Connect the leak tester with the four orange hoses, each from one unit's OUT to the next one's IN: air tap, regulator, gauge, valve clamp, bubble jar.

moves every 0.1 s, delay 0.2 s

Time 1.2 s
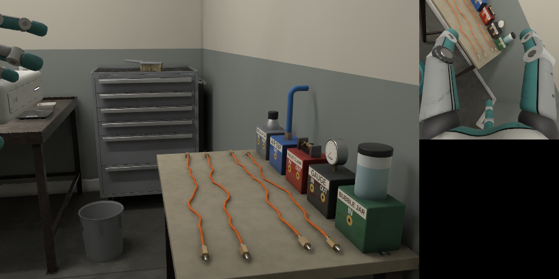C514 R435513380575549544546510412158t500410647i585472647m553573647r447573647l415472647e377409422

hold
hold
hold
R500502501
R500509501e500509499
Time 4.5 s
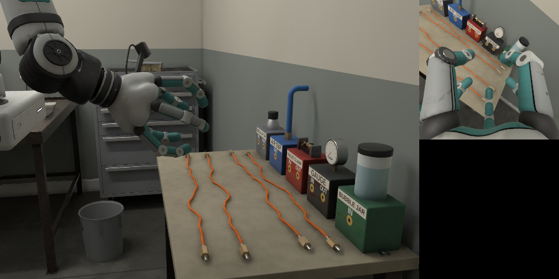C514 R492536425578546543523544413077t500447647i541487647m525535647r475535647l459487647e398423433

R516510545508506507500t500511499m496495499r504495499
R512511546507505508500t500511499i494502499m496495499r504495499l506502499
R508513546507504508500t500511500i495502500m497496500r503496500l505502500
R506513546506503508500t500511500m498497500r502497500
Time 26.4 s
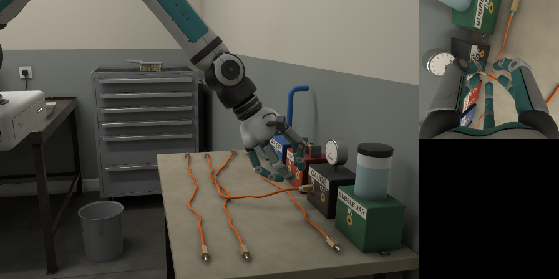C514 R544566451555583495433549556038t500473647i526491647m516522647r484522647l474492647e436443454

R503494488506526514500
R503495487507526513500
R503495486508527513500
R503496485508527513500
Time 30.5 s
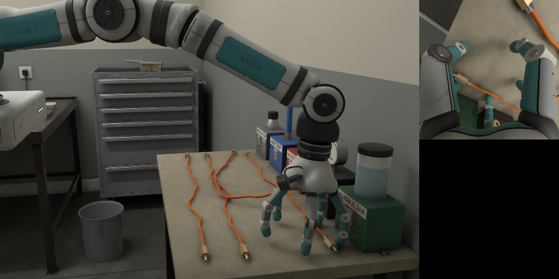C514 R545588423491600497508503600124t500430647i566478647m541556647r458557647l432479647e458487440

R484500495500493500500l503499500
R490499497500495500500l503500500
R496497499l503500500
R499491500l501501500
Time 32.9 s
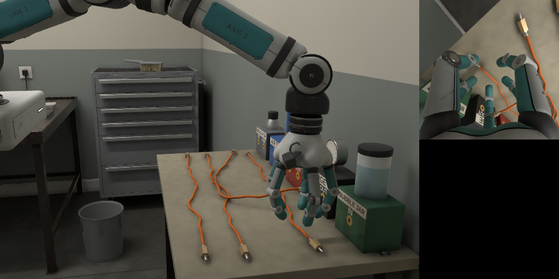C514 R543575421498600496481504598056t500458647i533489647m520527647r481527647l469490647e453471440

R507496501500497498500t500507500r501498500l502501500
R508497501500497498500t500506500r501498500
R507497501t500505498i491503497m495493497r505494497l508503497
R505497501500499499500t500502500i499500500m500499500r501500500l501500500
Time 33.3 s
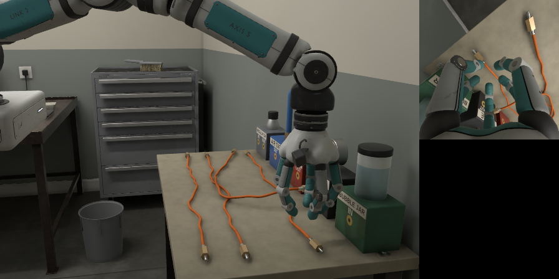C514 R547574421500600496476504597041t500470647i527492647m516522647r484522647l474491647e453472440

R503498500l499500500
R502498500m502503501
hold
Rr499500500
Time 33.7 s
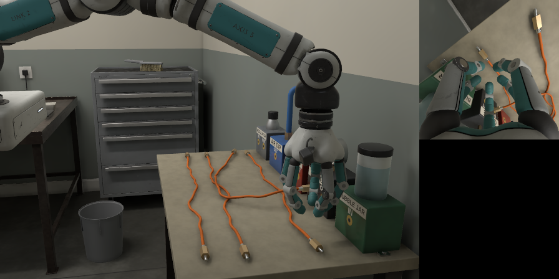C514 R549573421501600496475504597036t500473647i524492646m515520646r485521646l476492646e454474440

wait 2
R499501498
R500503496500499500500
R500504495
R500506495
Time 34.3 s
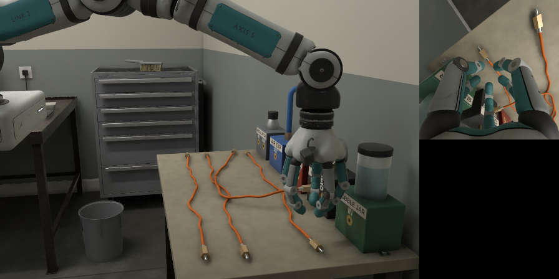C514 R549573421501600496475504597038t500473647i525492646m516522646r484521646l475492646e455475440

R500512493
R501519491
R500522492
R500521495
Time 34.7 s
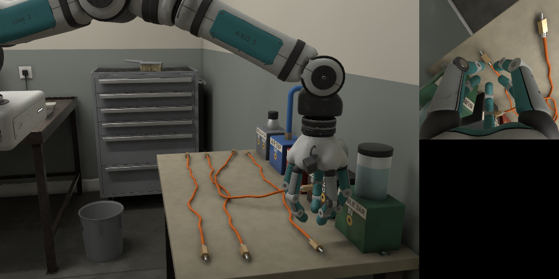C514 R550577419501600496474504596038t500473647i525492646m516522646r484521646l475492646e455478438

R499516498
R499510499
R499505500
R499504500
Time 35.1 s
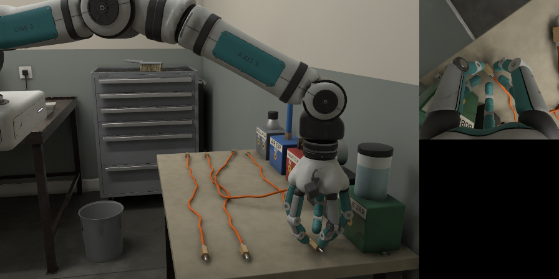C514 R550586416501600496474504596038t500473647i525492646m516522646r484521646l475492646e457485437

R499504500
R499504500
Rt500500499
hold
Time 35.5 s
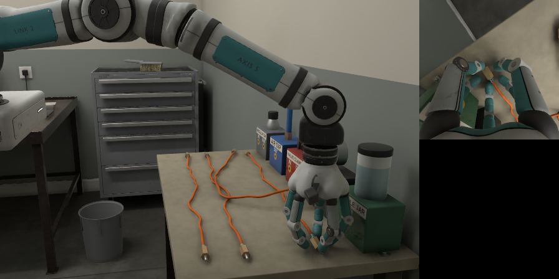C514 R551588416501600496474504596038t500473647i525492646m516522646r484521646l475492646e457487437

R498500501
hold
hold
Rt500498500i499500500m499499500r501499500l501500500
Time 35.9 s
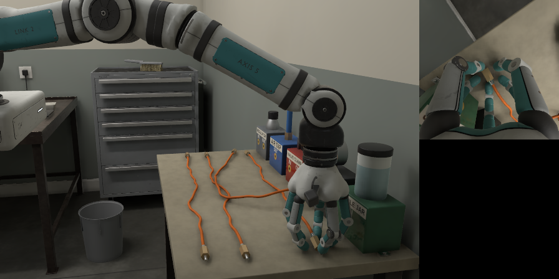C514 R551589416501600496474504596038t500473646i525492646m516522646r484521646l475492646e458487437

R499500500i496501500m497497500r503496500l504501500
Rt500498501
Rt500498501i496502500m497496500r503496500l504501500
Ri495502500m498496500r503496500l504501500
Rm498496500l504501500
Rt500501500i498500499m499499499r501498499l502501499
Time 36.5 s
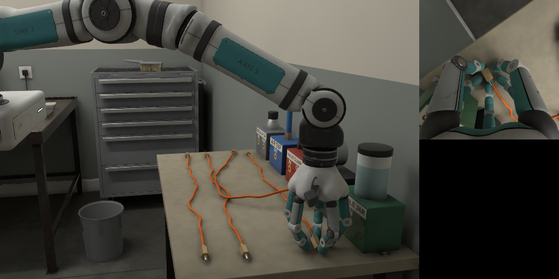C514 R551589416501600496474504596033t500472646i522493647m513519646r487518647l478493646e458487437

Rt500503500i496501498m498497498r503497498l504501498
hold
hold
Rt500502500m499498500r502497499
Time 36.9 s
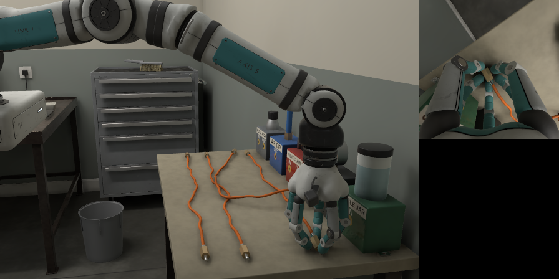C514 R551589416501600496474504596027t500473646i518494646m511516645r489515646l482494646e458487437

Rl501501500
hold
R499500500t500502499i498501499m498498499
R499500499l501500500
hold
R499499499499500500500
R499498500493500498500
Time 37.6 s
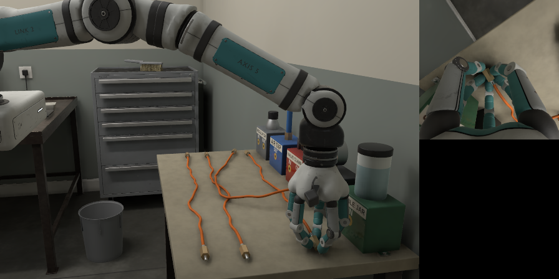C514 R551589416501600496474504596024t500474646i515495645m510514645r490514646l485495645e458487437

R498497502487500497500i499500500m499498499
R498496504484500496500
R499496504483500496500
R499497503483500496500
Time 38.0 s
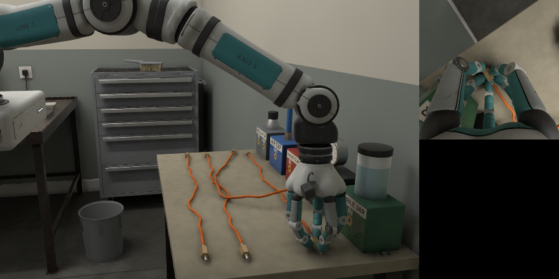C514 R550588416504599483474517595024t500475646i515495645m510514645r490514646l485495645e457483440

R498498503483500496500
R498498503483500495500
R498498503483500496500
R498499504483500496500
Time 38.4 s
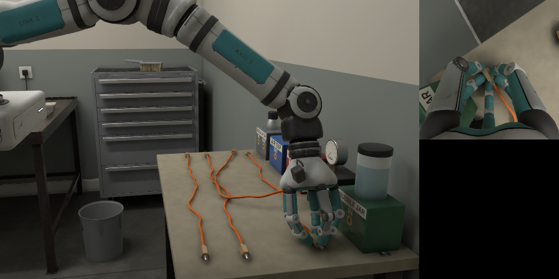C514 R550587416511591459476542588023t500475646i515495645m510514645r490513646l485495645e457478447

R498499504482500496500m498499499
R498499503482500496500
R499498502484500496500
R499498502490500497500t500501500r502498499
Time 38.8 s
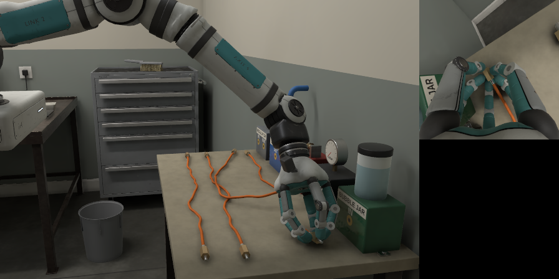C514 R550587417516577438480564574023t500475645i515495645m510513645r490513646l485495645e457478454

hold
Rt500501500i499500500
Rm499499500l501501500
Ri498501499
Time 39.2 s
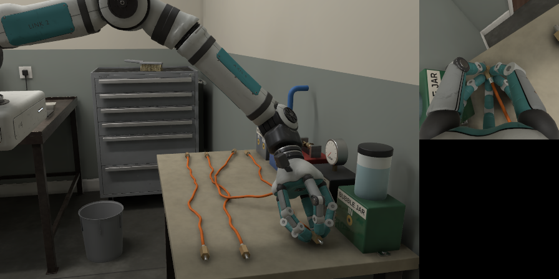C514 R550586418519568429482573566020t500476645i515495645m509513645r491512645l485495645e458481458

Rt500501500i497501499m499498499r502498499l502501499
R499498500t500507497i490504494m494492495r507491494l509503495
R499496500t500514493i481506487m489484488r512484487l518506488
R499492500t500516491i476508482m486480483r515480482l523507483
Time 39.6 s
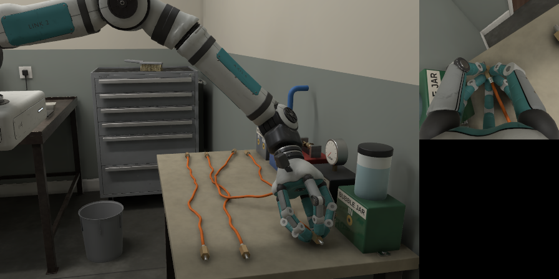C514 R550586418519568429482573566019t500477645i514495645m509512645r491511645l486496645e458481458

R499488499t500507496i481508487m489486488r512485487l518507487
R499483499t500503499i484507489m491490491r510489490l515506490
R499479499t500502499i484508489r510489491
R499480500
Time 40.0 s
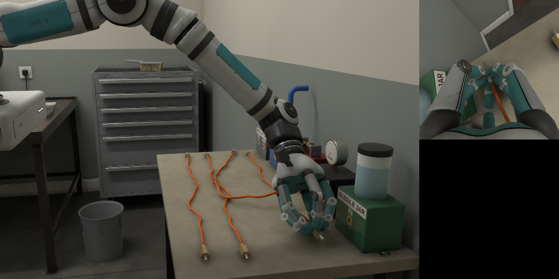C514 R550583418519568429482573566009t500485642i512494644m507509643r493508643l488495644e457479458

R499484500
R499491500l515507490
R499495499
hold
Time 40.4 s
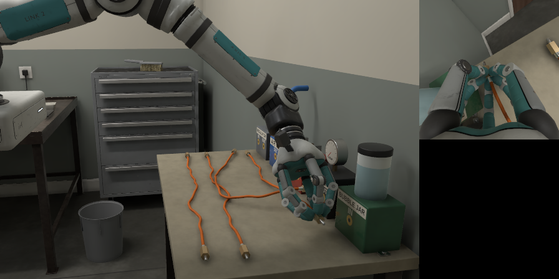C514 R550576418519568429482573566010t500485642i512494644m508509643r493509644l488495644e455474458

Rm490490491
hold
Ri484509489
Ri483509488r511488489l516508488
R499496500501498500500t500510494i475512479m484481482r516480480l525511479
R498491500502496501500t500512493i472512477m483480480r518478478l527511477
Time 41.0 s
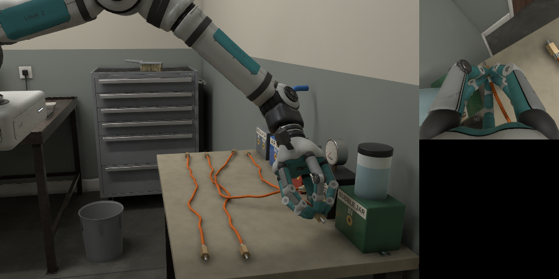C514 R550575418519568429482573566010t500485642i512495644m507509643r493509644l488495644e455473458

R496487499503492502500i472512476m483480479
R494487498504488504500t500514491i472510477m483478479r518477478l527510478
R492489498506486505500
R491491497506484505500
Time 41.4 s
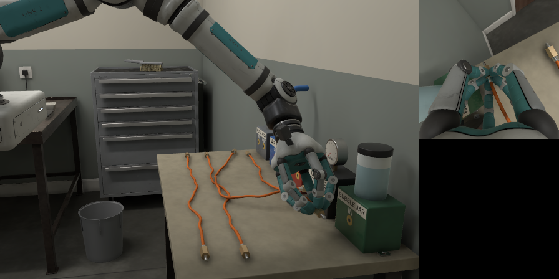C514 R550572418522570432477571566008t500486641i512495644m507509643r493508643l488496643e453468457

R491492497506483504500t500515491i471511476m483477478r518477477l528510477
R490493498506483503500
R490494498506482502500t500518488i467512471m480475473r520474472l532512472
R490495498505482502500t500516490i470512475m482477477r519476476l529511476
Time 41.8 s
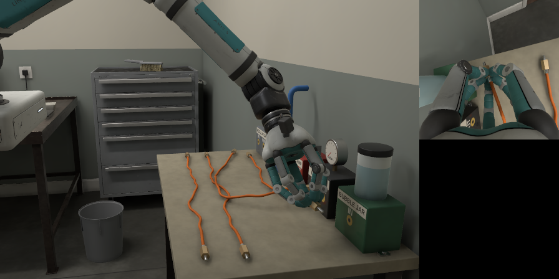C514 R547569417531577444457564564008t500486641i512494644m507508643r493508644l489495644e447457453

R489497497504482501500t500516489i469512473m481476475r520475474l530511474
R489498497504482500500t500514491i471511477m483478479r518477478l528510478
R490500498504482500500t500515490i470511475m482477477r519476476l529510476
R491503498504482499500
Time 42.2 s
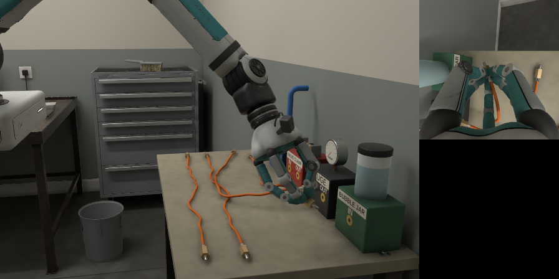C514 R543567417542581460439558554007t500486642i511495644m507508643r493508644l489495644e440449448

R494506499503482497500t500514491i471511476m483478478r518477477l528510477
R498507499502482496500t500517489i468512472m481475475r520474473l531511473
R500509499502482496500t500516490i469512474m482476476r519475475l530511475
R502509500501482494500t500514491i471511476m483478478r518477477l528510477
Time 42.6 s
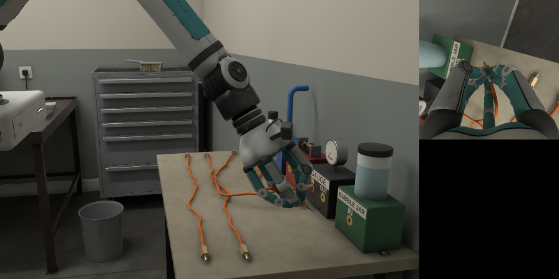C514 R540569416552582477427557538007t500486642i511494644m507508643r493508644l489495644e436445443

R503508500501482493500t500517488i468512472m481475474r520474473l531511473
R503508500500483492500t500516489i469512474m482476476r519475475l530511475
R504509500499484491500t500517488i468512472m481475474r520474473l531512473
R505508500498485490500t500515491i471511476m482477478r519477477l528511477
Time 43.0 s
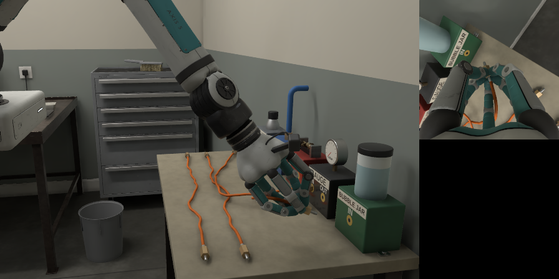C514 R542572417563578493424563519007t500486642i511495645m507508643r493508644l489495644e437447437

R506509501498485489500t500515489i470512474m482477476r519476475l529511475
R507509501497485488500t500515490i470511475m482477477r519476476l529511476
R510510501497488489500t500517488i468512471m481475473r520474472l531511472
R514511502498491491500t500515490i470511475m482477477r519476476l529511476
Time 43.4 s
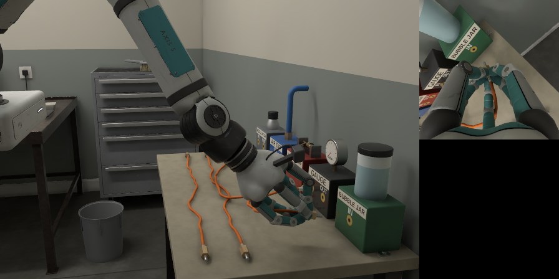C514 R544576418573568508432573500007t500487642i511495645m507508644r493508644l489495644e440453432

R517510503499495495500
R516507503
R512503503
R506500502
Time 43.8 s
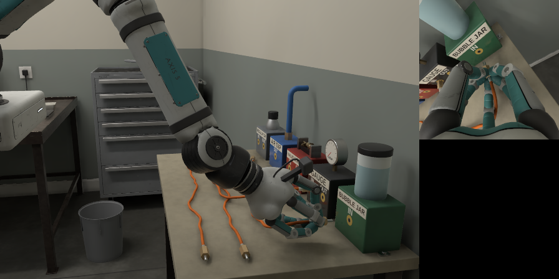C514 R551581419579559516442581489007t500487642i511495645m507508644r493508644l489495644e445461428

hold
hold
R499499500
R499499500500499499500
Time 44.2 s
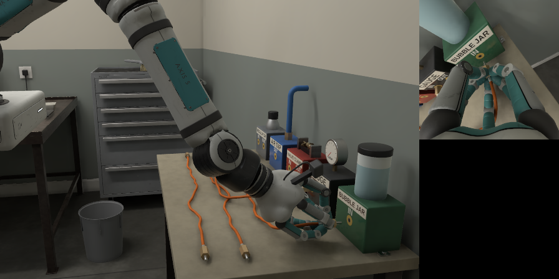C514 R554582420579559516442581489007t500487642i511495645m507508644r493508644l489495644e447464429

hold
R499499500500500500500
hold
hold
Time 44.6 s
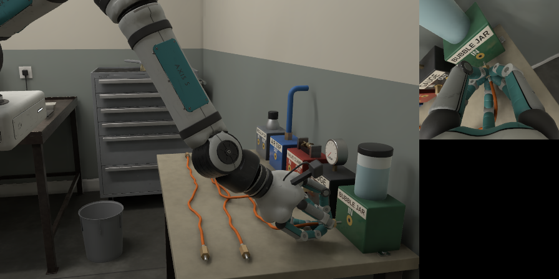C514 R554582420580558517443581489007t500487642i511495645m507508644r493508644l489495644e447464429

R501498500
R503497501
R504497502500499500500
R504497502
R504498501
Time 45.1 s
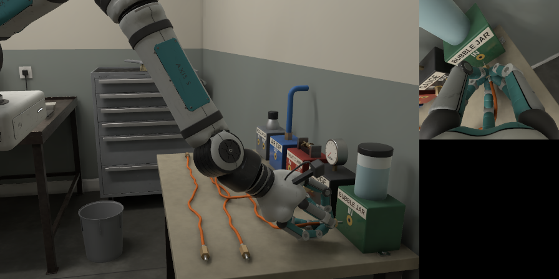C514 R555582420580558517443581489007t500487642i511495645m507508644r493508644l489495644e447464429

R504498501
R505499501
R505499501
R504499501
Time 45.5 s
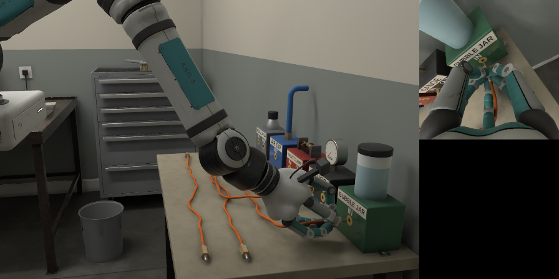C514 R557581420579558517443581489007t500487642i511495645m507508644r493508644l489495644e447465429

R504498501
R505497501
R506497501t500518487i467512470m480474472r521473471l532511471
R507496501500500499500t500520485i464513466m478471468r523470466l535512467
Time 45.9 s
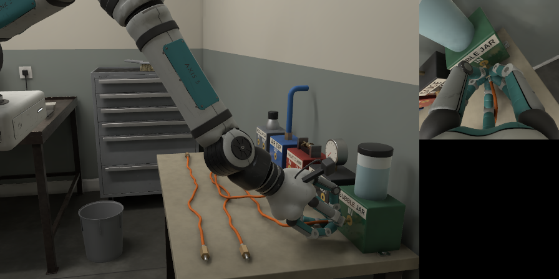C514 R559582421579559518443581489007t500487642i511495645m507508644r493508644l489496644e448466430

R508496501t500523482i461514460m477469463r524468461l538513461
R508495501
R510495501t500522483
R511495502i462514461
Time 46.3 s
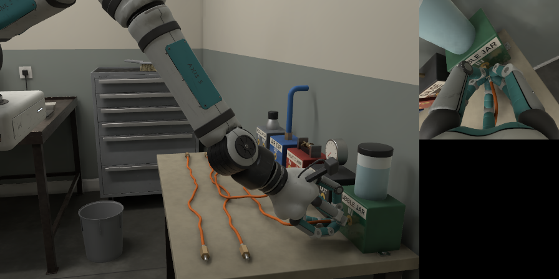C514 R561581421579559518442581489007t500488641i511495644m507508644r493508644l489496644e449467430

R512494502l538512462
R512494502
R513494502
R515494502
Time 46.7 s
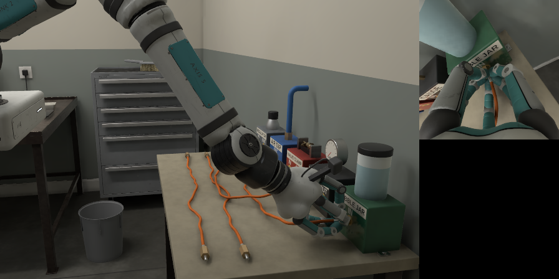C514 R562581421579559518442581489006t500489641i511496644m507509644r493509644l489497644e449468430

R518494502
R520494503
R500500500500500500500
R500501500
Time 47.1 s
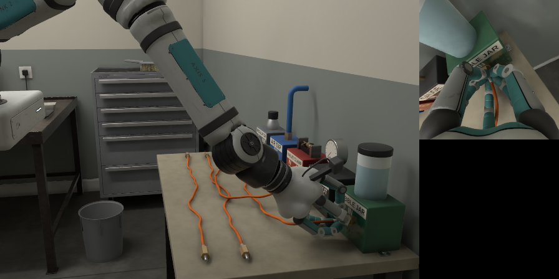C514 R562581422578560517442580489007t500490640i511496644m507510644r493510644l489498644e449468430

hold
hold
hold
hold
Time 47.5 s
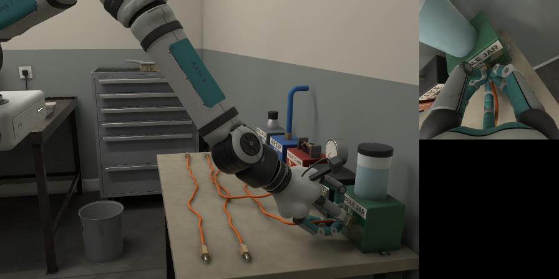C514 R562581421579559517442580489006t500490640i511496644m507509644r493509644l489497644e449467430

R502500501t500517488i465512466m478471467r522470466l534510467
R501500501t500504497i482506485m489485485r512484484l518505485
R500499500t500489505i505499499m503505499r497504499l495498499
R499499500t500484506i515496502m509512502r491513502l486495502
